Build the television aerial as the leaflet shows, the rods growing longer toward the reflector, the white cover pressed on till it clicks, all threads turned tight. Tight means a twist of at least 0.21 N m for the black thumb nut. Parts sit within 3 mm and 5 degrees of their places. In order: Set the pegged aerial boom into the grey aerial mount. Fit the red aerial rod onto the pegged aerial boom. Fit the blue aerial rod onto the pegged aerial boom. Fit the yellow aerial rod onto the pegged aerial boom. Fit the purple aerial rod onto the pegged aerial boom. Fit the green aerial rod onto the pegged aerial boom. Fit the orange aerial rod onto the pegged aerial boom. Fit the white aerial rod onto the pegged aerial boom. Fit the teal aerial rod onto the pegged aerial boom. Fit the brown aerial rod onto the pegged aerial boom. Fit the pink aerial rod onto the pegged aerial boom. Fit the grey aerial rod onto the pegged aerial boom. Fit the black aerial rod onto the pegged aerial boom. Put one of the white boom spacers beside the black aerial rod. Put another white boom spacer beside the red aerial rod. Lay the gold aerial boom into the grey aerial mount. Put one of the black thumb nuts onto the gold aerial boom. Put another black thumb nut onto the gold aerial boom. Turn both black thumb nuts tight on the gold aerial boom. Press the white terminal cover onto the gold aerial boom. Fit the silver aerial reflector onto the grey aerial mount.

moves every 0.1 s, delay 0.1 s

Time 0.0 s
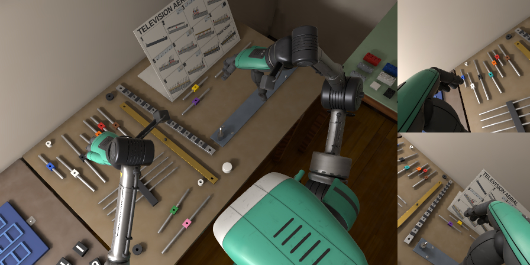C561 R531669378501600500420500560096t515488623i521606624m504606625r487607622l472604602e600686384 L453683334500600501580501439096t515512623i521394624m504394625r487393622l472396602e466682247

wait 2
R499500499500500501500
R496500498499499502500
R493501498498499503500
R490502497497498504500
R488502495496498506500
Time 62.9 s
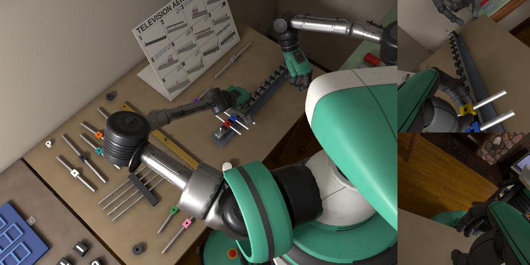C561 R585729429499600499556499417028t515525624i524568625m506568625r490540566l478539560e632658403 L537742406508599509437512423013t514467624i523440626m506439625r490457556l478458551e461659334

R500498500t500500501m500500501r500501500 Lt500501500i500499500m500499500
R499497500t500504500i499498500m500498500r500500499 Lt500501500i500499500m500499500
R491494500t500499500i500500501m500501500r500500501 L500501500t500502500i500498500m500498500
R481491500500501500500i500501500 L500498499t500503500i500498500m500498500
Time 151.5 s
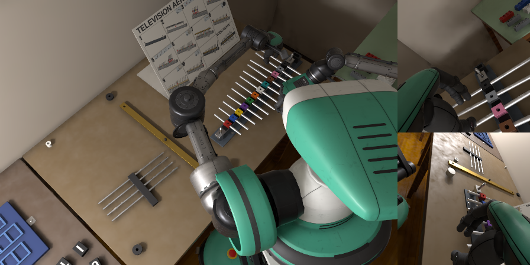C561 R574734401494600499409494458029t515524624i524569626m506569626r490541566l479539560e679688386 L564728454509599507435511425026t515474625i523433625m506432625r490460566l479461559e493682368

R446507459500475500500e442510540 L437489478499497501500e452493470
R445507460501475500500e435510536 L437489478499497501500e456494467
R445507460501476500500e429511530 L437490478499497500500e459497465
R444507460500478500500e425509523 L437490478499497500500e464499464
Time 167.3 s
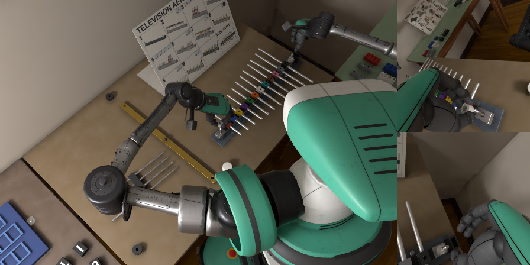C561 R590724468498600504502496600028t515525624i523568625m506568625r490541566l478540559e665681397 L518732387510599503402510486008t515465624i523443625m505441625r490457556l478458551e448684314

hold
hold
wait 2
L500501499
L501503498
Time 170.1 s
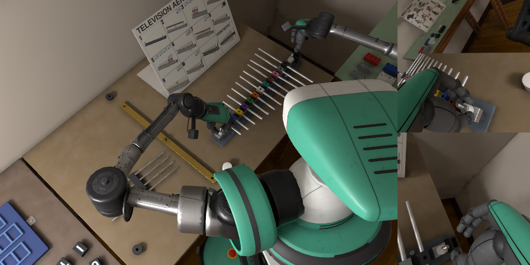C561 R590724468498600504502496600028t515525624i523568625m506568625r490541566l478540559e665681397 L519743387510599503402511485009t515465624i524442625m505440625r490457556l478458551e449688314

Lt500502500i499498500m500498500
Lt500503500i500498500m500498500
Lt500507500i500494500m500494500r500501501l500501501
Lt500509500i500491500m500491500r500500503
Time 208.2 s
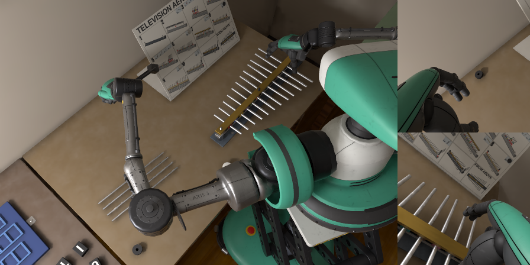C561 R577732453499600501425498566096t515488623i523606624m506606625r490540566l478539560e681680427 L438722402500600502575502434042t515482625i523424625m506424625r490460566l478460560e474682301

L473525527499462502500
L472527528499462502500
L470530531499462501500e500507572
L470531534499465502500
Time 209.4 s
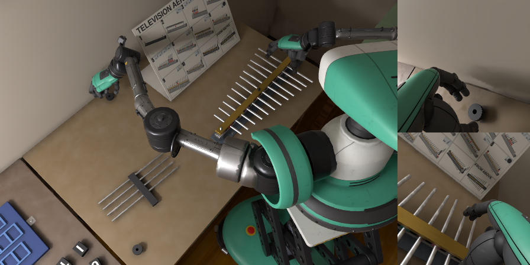C561 R577732453499600501425498566096t515488623i523606624m506606625r490540566l478539560e681680427 L416749431497600500599503516042t515482625i523424625m506424625r490460566l478460560e478690357

hold
L501503500
L502508502501501500500
L503513503
L502514502
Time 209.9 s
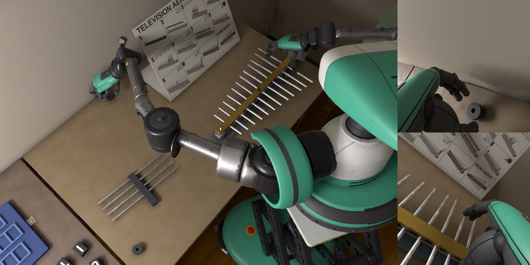C561 R577732453498600501425498566096t515488623i523606624m506606625r490540566l478539560e681680427 L417750432497600500599503515042t515482625i523424625m506424625r490460566l478460560e478691357

L501511501
L500506500
hold
hold
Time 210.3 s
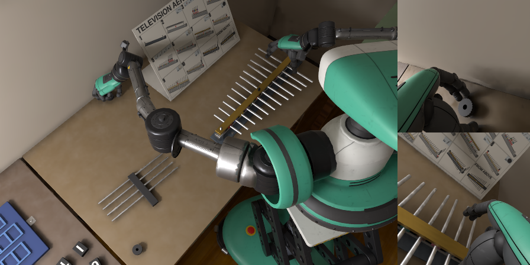C561 R576732453499600501425498566096t515488623i523606624m506606625r490540566l478539560e681680427 L417755432497600501599503515042t515482625i523424625m506424625r490460566l478460560e478693358

R507493505 Lt500494500i500505500m500505500
R516487512 L500500500t500488500i500510500m500511500
R530484522501501501500 Lt500487500i500512500m500512500
R541486529501503501500 Lt500488500i500512500m500511500
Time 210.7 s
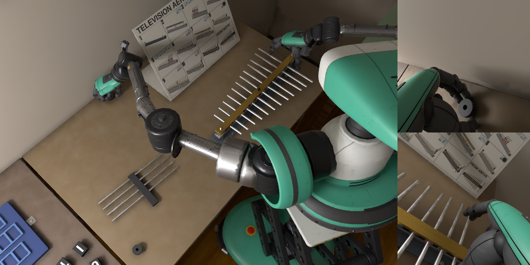C561 R581729456498600501425498566096t515488623i523606624m506606625r490540566l478539560e684680425 L417755432497600501599503515029t515475625i524431625m506432625r490460566l478460560e478693358

R550491535501505501500e532498477 Lt500496499i500501500m500501499r500500499
R553494537502507502500 Lt501489496i499502498m500503497r500500497l501500498
R555496539502508502500 Lt501483494i499504497m500506496
R555498539502509501500 Li499506498r500500497l501500497
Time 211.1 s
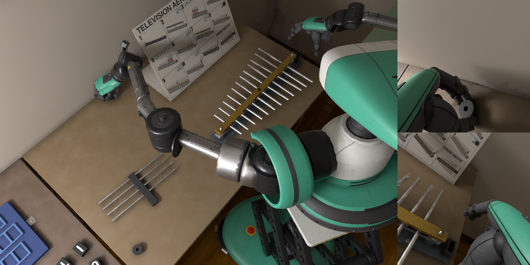C561 R601725471496600504430494572096t515488623i523606624m506606625r490540566l478539560e696679417 L417755432497600501599503515023t516472624i524434625m506433625r490460565l479460559e479692358

R555497540502509501500 Li499508498m500509497r500500497
R555497538502508501500 L499499499m500510497r500500497l501500498
R552498535502506501500 L496493495t501485496r500500497l500500498
R545497532502504501500 L494486489r500500497l500500498
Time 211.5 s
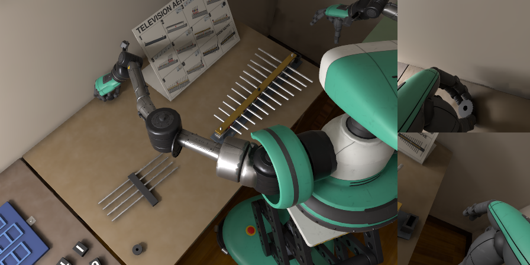C561 R623724487495600507439491579096t515488623i523606624m506606625r490540566l478539560e704681409 L417755432497600501599503515022t515471624i524435625m506434625r490460561l479460556e478693358

R534498524 L502484475
R523498517 L515487461r500499497l500499498
R512498508 L530488453500503499500
L541487453500506499500
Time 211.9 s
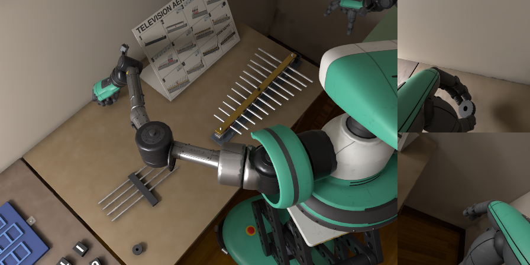C561 R636724497494599508441490580096t515488623i523606624m506606625r490540566l478539560e706682407 L420749421496600501599504514022t515472624i524435625m506434625r490460558l479460553e473690346

L548486454500514499500t501484495r500499499l500499498
L551486457499521499500
L554487462499526498500
L558487471499529498500r499499499
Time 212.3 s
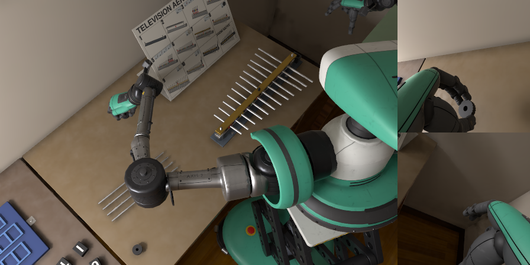C561 R636723497494599508441490580096t515488623i523606624m506606625r490540566l478539560e706682407 L436744405495600502600505497022t515471624i524435625m506434625r490459557l478459551e471685318

L562488483499532498500
L565489496499534499500e508495471
Re500496500 L565492511499536499500e504500487
L562493522500537499500e499503501
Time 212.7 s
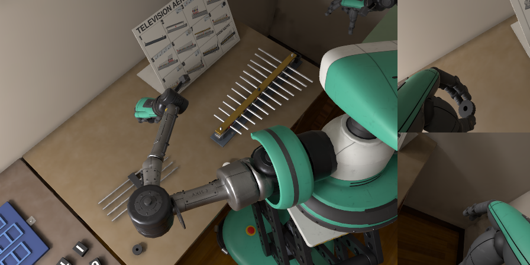C561 R636723497494599508441490580096t515488623i523606624m506606625r490540566l478539560e706682407 L464739398496600503587504451022t515471624i524435625m506434625r490458556l478458551e475681300

L559494528500538498500
L557495530500538499500
L556495531500538499500
L556495532500538499500
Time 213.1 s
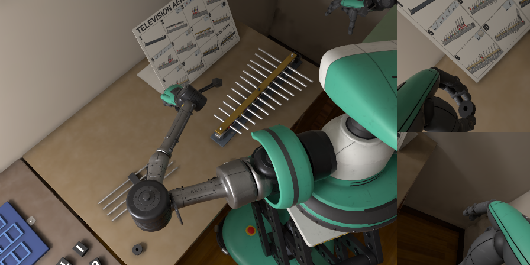C561 R636723497494599509441490580096t515488623i523606624m506606625r490540566l478539560e706681407 L485737407498600503556504417022t515471624i524435625m506434625r490458556l478458551e473682304

L555495532500538499500
R500500500 L555495531501538499500
L555495531501538499500
L556495532501538499500e499503549
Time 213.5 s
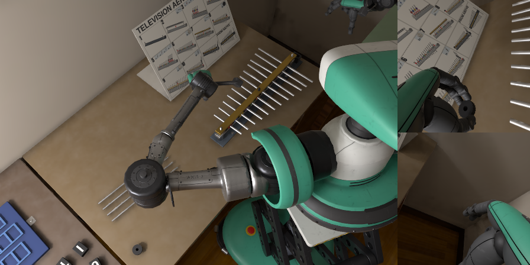C561 R636723497494599509441490580096t515488623i523606624m506606625r490540566l478539560e706681407 L509734421500600503501503400022t515471624i524435625m506434625r490458556l478458551e471684317

L557495532501538499500e503501555
L558494533501537499500
L558495533501536499500
L559494534501536499500
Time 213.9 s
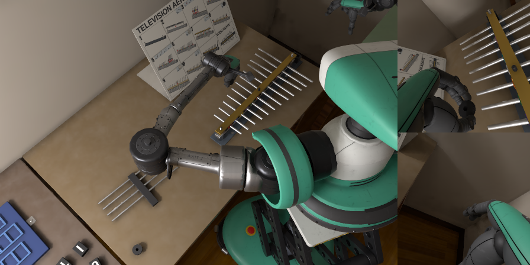C561 R636724497494599509441490580096t515488623i523606624m506606625r490540566l478539560e706681407 L532732434501600503451503413022t515471624i524435625m506434625r490458556l478458551e471685339

L560495533501534499500
L560494533501532499500e534504563
L560494533501529500500e541502561
L559494533501526500500e548501558
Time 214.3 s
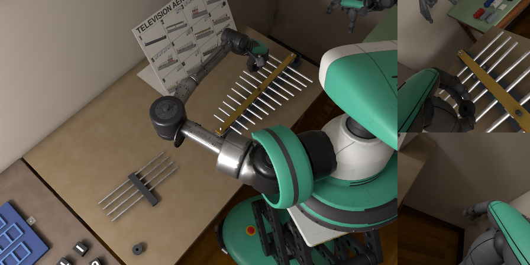C561 R636723497494599509441490580096t515488623i523606624m506606625r490540566l478539560e706681407 L552731446503600502420503440022t515471624i524435625m506434625r490458556l478458551e481688364

L559495532501520499500e552503551
L558495532501514499500e555501544
L553498529501507500500e552499535
L546502525e546499526
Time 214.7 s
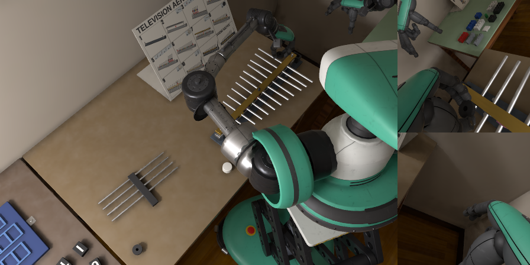C561 R636723497494599509441490580096t515488623i523606624m506606625r490540566l478539560e706681407 L576729459504600501406504466022t515471624i524435625m506434625r490458556l478458551e502688386

L532508518e533502516
L518511511e519504508
L506509505
hold
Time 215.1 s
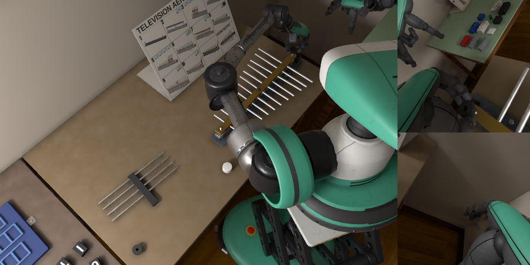C561 R636724497494599508441490580096t515488623i523606624m506606625r490540566l478539560e706681407 L591732467503600501405503468022t515471624i524435625m506434625r490458556l478458551e517688394

hold
hold
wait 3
R500500499
hold
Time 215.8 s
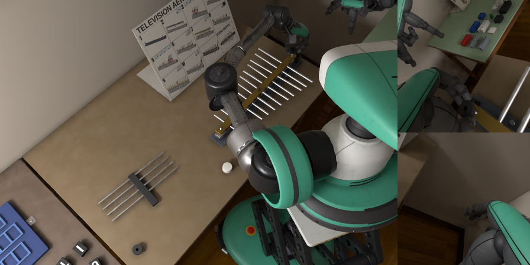C561 R636724497494599509441490580096t515488623i523606624m506606625r490540566l478539560e706681407 L591732468503600502405504468022t515471624i524435625m506434625r490458556l478458551e517689394

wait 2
L501503499
L501507499500500499500
L501509499
L500508499
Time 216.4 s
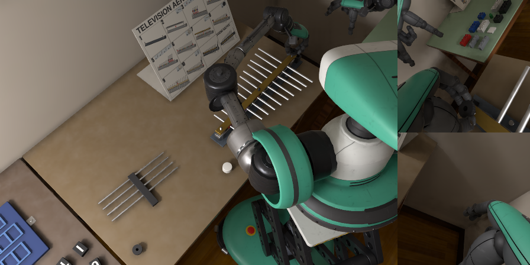C561 R636724497494599508441490580096t515488623i523606624m506606625r490540566l478539560e706681407 L591734468504600502405504468022t515471624i524435625m506434625r490458556l478458551e517690394

L500506499
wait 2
Lt501488497i500505499m499507497r500499500
Lt501496499i500502500m500502499
Lt500501500i500499500m500499500r500501500
Lt500501500i500498500m501499500r500501500
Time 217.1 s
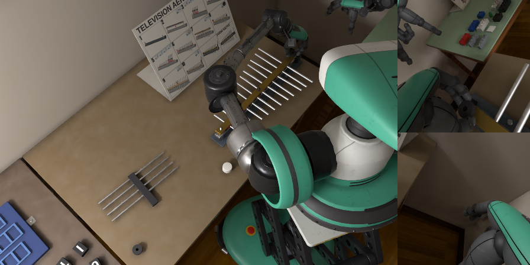C561 R636724497494599508441490580096t515488623i523606624m506606625r490540566l478539560e706681407 L591736467504600502405505468023t515472624i524435625m506434625r490457556l478458551e517691393

Lt500501500i500498500m500498500
Lt500502500i500497500m500498500
Lt500503500i500497500m500496500
Lm500497500
Lt500502500r500501502l500501502
Li500499500r500501504l500501503
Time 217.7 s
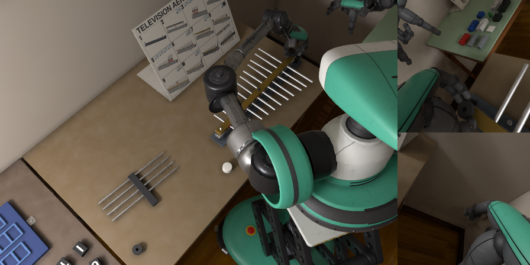C561 R636724497494599508441490580096t515488623i523606624m506606625r490540566l478539560e706681407 L591736467504600502405504468030t515476624i524431625m506430625r490458556l478458551e517691393

Li500499500l501503504
Li500499500r500501506l501501505
L500499500i500499500
L500496500r500500504l500500503
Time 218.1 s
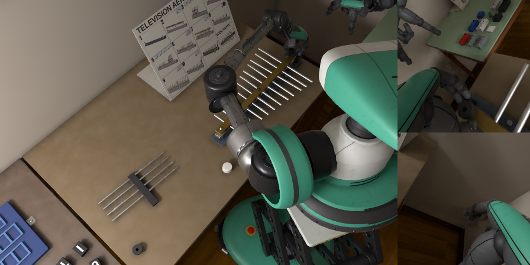C561 R636724497494599509441490580096t515488623i523606624m506606625r490540566l478539560e706681407 L591736467504600502405505468033t515477624i524430625m506429625r490460561l479461555e517691393

L500493500r500500502
L500488500r500500502l500500502
L499485499
L492483496
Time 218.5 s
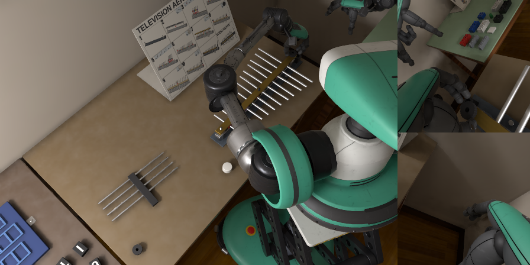C561 R636724497494599508441490580096t515488623i523606624m506606625r490540566l478539560e706681407 L591734468504600502405505468033t515477624i524429625m506429625r490460565l478461558e517690394

L481483492
L465485485t500501500e468493485
L452489479e458495478
L442493475e453499470
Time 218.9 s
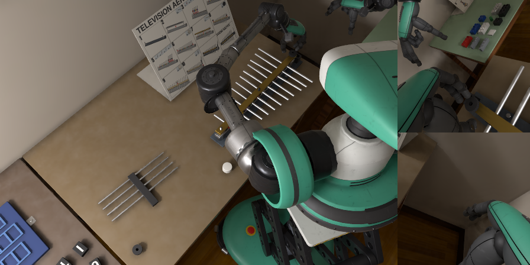C561 R636724497494599508441490580096t515488623i523606624m506606625r490540566l478539560e706681407 L584727464504600502405505468033t515477624i524429625m506429625r490460566l478461560e510688391

L438498473e455503466
L436499472e458503462
L436500471e462503460
L436500471499501500500e466503459
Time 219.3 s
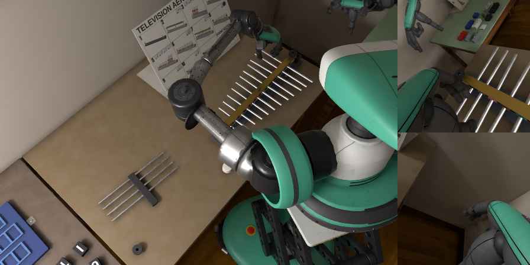C561 R636723497494599509441490580096t515488623i523606624m506606625r490540566l478539560e706681407 L560725454504600503406505468034t514478624i524429625m506429625r490460566l478461560e491688377

L436501472e471502459
L435501472e475500459
L435499472
L435500472
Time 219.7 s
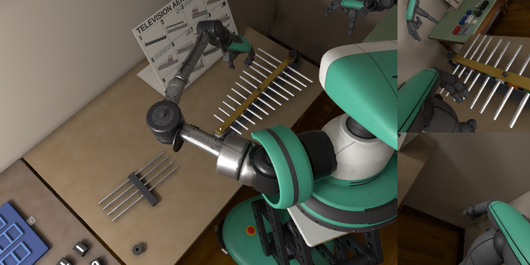C561 R636724497494599508441490580096t515488623i523606624m506606625r490540566l478539560e706681407 L534725442504600503405505468034t514478624i524429625m506429625r490460566l478461560e479688359

L436500472
L435500472
L435500472499500501500e491493469
L435500472
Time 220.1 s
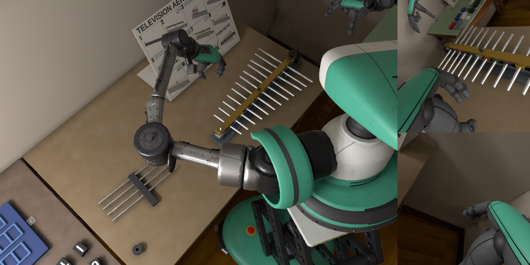C561 R636724497494599508441490580096t515488623i523606624m506606625r490540566l478539560e706681407 L511725432504600503405505468034t514478624i524429625m506429625r490460566l478461560e473688344

L435500472
L436500472
L436500472
L435500473
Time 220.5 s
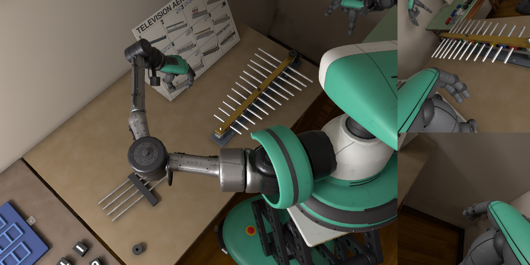C561 R636724497494599509441490580096t515488623i523606624m506606625r490540566l478539560e706681407 L482725420503600502405504468034t514478624i524429625m506429625r490460566l478461560e471687333

L436501473
L441504474e500497504
L448508477e501497508
L461510483
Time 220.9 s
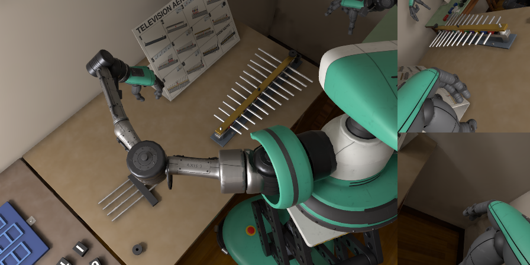C561 R636724497494599509441490580096t515488623i523606624m506606625r490540566l478539560e706681407 L457726409504600502405504468034t514478624i524429625m506429625r490460566l478461560e470686332

L475512489
L488508495
hold
L499500500
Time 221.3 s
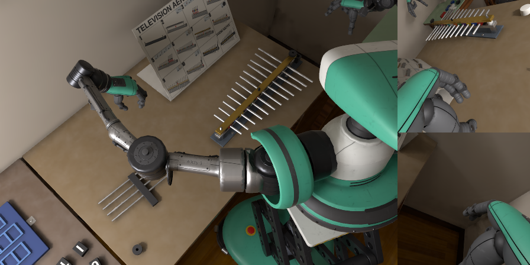C561 R636724497494599508441490580096t515488623i523606624m506606625r490540566l478539560e706681407 L445730403503600502405504468034t514478624i524429625m506429625r490460566l478461560e471686335

hold
hold
B499500503
B494498513
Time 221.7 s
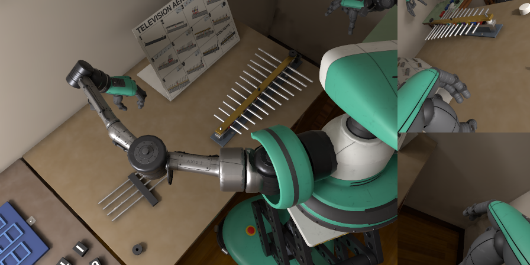C561 R636724497494599509441490580096t515488623i523606624m506606625r490540566l478539560e706681407 L445730403503600502405503468034t514478624i524429625m506429625r490460566l478461560e471686335

B488496528
B481493543
B476492556
B471490566
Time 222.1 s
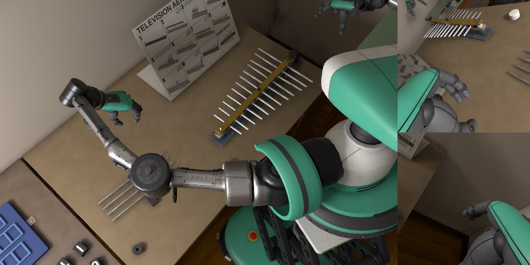C561 R624724495493599508434490575096t515488623i523606624m506606625r490540566l478539560e703681410 L442730385503600501408503460034t514478624i524429625m506429625r490460566l478461560e473686323

B468489574
B466487578
B467487579
B468488575
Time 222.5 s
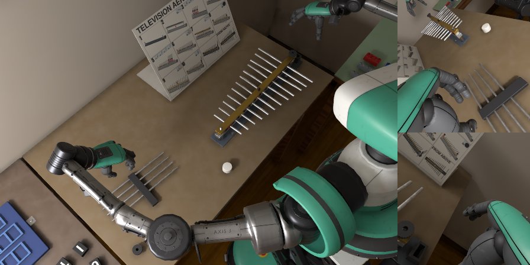C561 R598724485492599506420490559096t515488623i523606624m506606625r490540566l478539560e693681419 L443730340502600502419503442034t514478624i524429625m506429625r490460566l478461560e486686287

B471490569
B474491559
B480493547
B485495533
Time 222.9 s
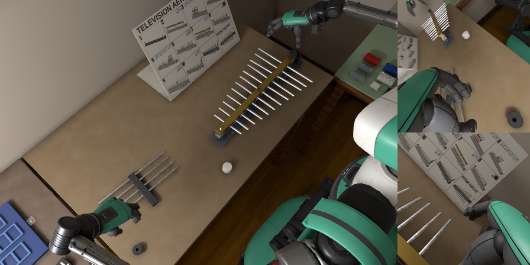C561 R578723473491599505411490544096t515488623i523606624m506606625r490540566l478539560e682681425 L452730302502600503431503428034t514478624i524429625m506429625r490460566l478461560e504686256

B493498517
hold
hold
hold
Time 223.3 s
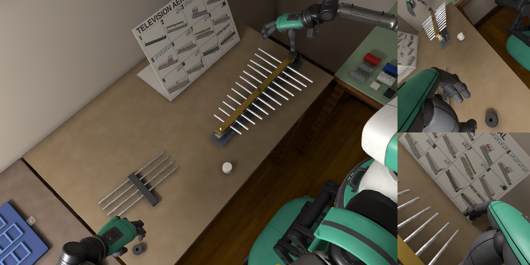C561 R573723470491599505409490540096t515488623i523606624m506606625r490540566l478539560e678681427 L455730293502600503434503425034t514478624i524429625m506429625r490460566l478461560e511686247

hold
hold
hold
hold
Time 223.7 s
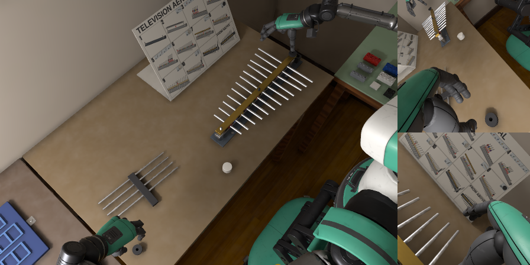C561 R573723469491599504409490540096t515488623i523606624m506606625r490540566l478539560e678681427 L455729293502600503434503425034t514478624i524429625m506429625r490460566l478461560e511686247

L500508500500498500500t501502500i500498500m500498500
L500516500500494500500t501504500i500496500m500496500
L500524499500487500500
L500527499500481500500t500502500
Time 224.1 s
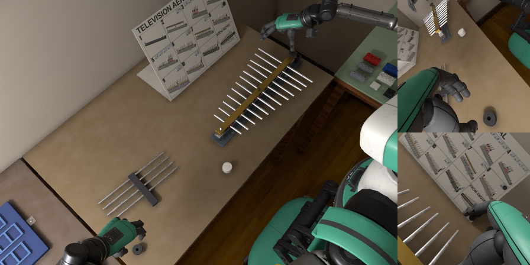C561 R573724470491599504409490540096t515488623i523606624m506606625r490540566l478539560e678681427 L454734293502600503438503421039t515480624i524426625m506426625r490460566l478461560e512687246

L501528499500478500500
L501526499500478501500
L500522499501484501500
L500518499501491501500
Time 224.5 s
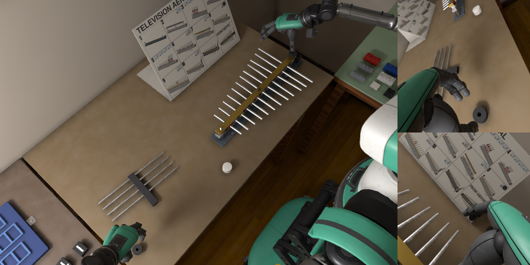C561 R573724470491599504409490540096t515488623i523606624m506606625r490540566l478539560e678681427 L455745293501600502464502407042t515481624i524425625m506425625r490460566l478461560e516689238

L500511500
L500504500500499500500
hold
hold
hold
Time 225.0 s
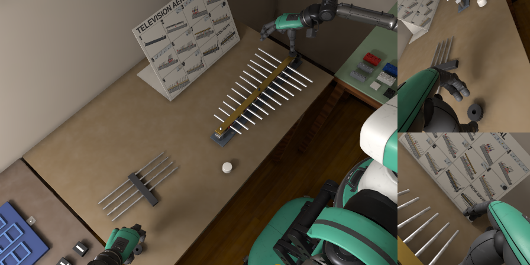C561 R573724470491599504409490540096t515488623i523606624m506606625r490540566l478539560e678681427 L454749293500600503468503405042t515481624i524425625m506425625r490460566l478461560e517689236

L501506500
L501513500
L501516499
L500513499
L500508500
